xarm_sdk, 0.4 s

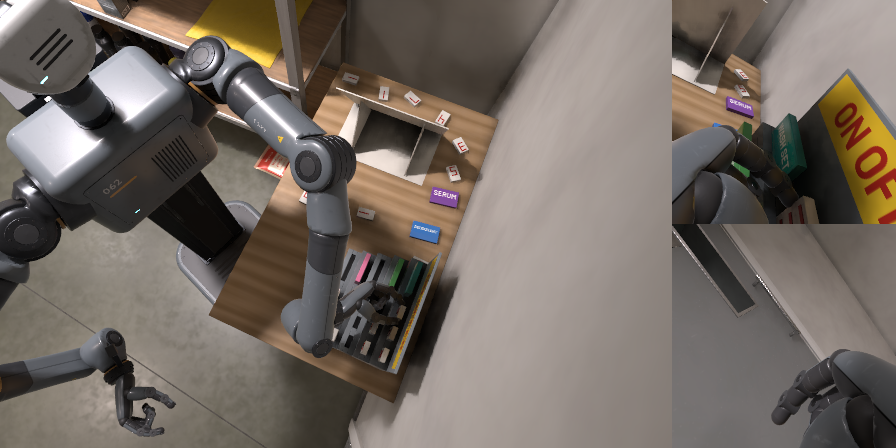R 420 -368 116, 87 44 -21, 47 -87 14, 23, tips 16 19 123, 26 74 125, 6 44 75, -13 40 67. L 641 166 200, 88 34 -34, 42 -88 22, 14, tips 16 -25 124, 25 -67 125, 6 -45 63, -14 -43 56. Base. Camera 614 0 1145, -21 22 -95, 72 69 0
right.set_servo_cartesian([420.4, -368.1, 115.7, 146.6, -75.3, 61.1])
right.set_gripper_position(206)
right.move_thumb(16.3, 19.0, 123.4)
right.move_index(26.0, 73.8, 125.1)
right.move_middle(5.6, 43.7, 74.5)
right.move_ring(-13.1, 39.8, 66.6)
left.set_servo_cartesian([641.3, 165.7, 199.8, 146.7, -65.9, 56.7])
left.set_gripper_position(125)
left.move_thumb(15.9, -25.4, 123.5)
left.move_index(25.3, -67.1, 124.7)
left.move_middle(5.6, -44.9, 63.5)
left.move_ring(-13.6, -43.1, 56.2)
base.move(0.0, 0.0, 0.0)

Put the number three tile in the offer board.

right.set_gripper_position(209)
right.move_thumb(15.8, 19.2, 123.4)
right.move_index(25.5, 73.9, 125.1)
right.move_middle(5.6, 44.0, 74.3)
right.move_ring(-13.1, 39.8, 66.7)
left.set_servo_cartesian([634.9, 164.8, 207.0, 146.8, -65.9, 56.7])
left.set_gripper_position(165)
left.move_thumb(16.4, -22.0, 123.6)
left.move_index(25.4, -69.4, 124.8)
left.move_middle(5.6, -45.0, 63.5)
left.move_ring(-13.4, -43.2, 56.2)
base.move(0.1, 0.0, 0.0)
